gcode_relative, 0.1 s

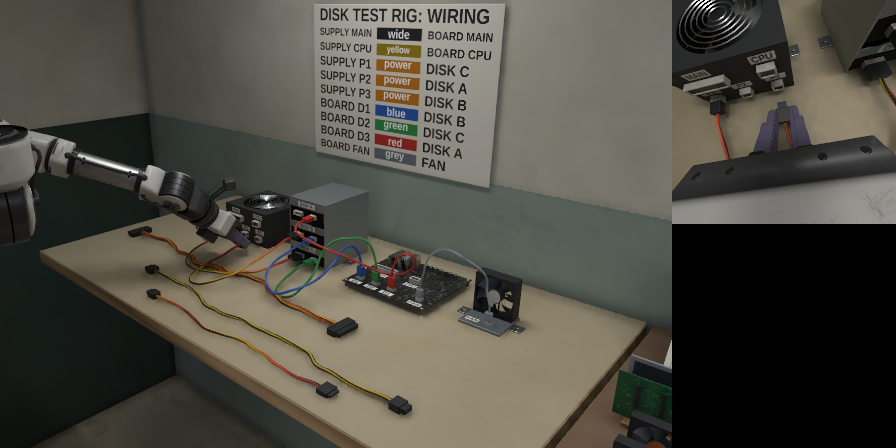R 783 180 32, 71 4 -70, 6 -100 0, 16. Base. Camera 29 -907 549, 66 67 -34, 71 -70 0

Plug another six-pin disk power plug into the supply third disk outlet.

G91 G1 X0.6 Y0.9 Z-0.7 A0.0 B0.0 C0.0 S0.0
